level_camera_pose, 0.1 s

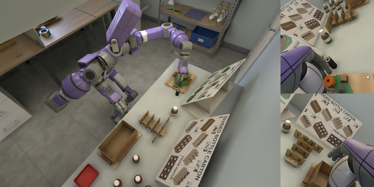R -148 697 442, 0 100 0, 80 0 -60, 96, tips 15 -12 123, 21 106 124, 4 106 125, -13 107 122. L 263 843 759, 0 100 0, 8 0 100, 32, tips 15 -23 125, 24 -70 126, 6 -70 126, -10 -40 66. Base. Camera 935, -3 81 59, 100 3 0
R463674360500600500580500440096t500500500i500500500m500500500r500500500 L566711440500600500508500600032t500500500i500500500m500500500r500500500 B500500500

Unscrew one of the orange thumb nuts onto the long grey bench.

L566711440500600500505500600020t500494500i500507500m500506500
